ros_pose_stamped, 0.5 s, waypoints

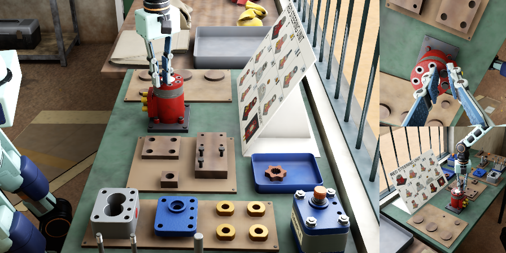R 464 27 968, 0 1 -100, -93 -37 0, 19. Base. Camera 314 -1096 1527, 16 83 -53, 98 -21 -2
pose: {position: {x: 0.4636, y: 0.0273, z: 0.9680}, orientation: {x: -0.826, y: 0.563, z: 0.002, w: 0.002}}
gripper: {position: 0.0191}
base: {forward: 0.0000, left: 0.0000, turn_left: 0.000}

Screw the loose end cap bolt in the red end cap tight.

pose: {position: {x: 0.4680, y: 0.0306, z: 0.9683}, orientation: {x: -0.976, y: 0.218, z: 0.002, w: 0.001}}
gripper: {position: 0.0081}
base: {forward: -0.0001, left: 0.0000, turn_left: 0.000}
